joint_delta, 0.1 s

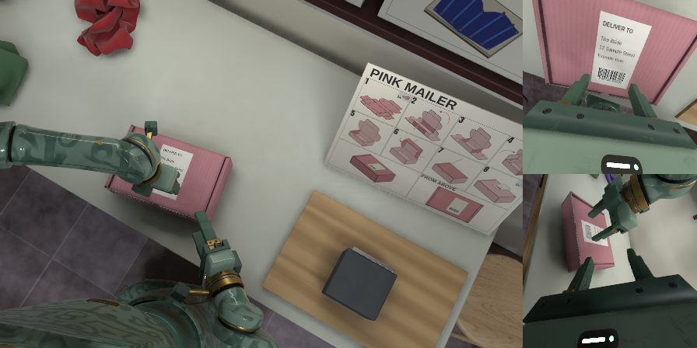R joints -27 48 -21 144 7 -33 149, 317 -151 192, 76 53 -37, 49 -10 87, 60. L joints 81 4 -106 84 105 -87 -81, 407 -28 109, 0 1 -100, -16 -99 -1, 70. Torso joints 450. Base. Camera 214 -305 1135, 24 5 -97, 17 -99 -1

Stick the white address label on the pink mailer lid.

R501500501500501500500500 L556556515575551467515500 B500500500
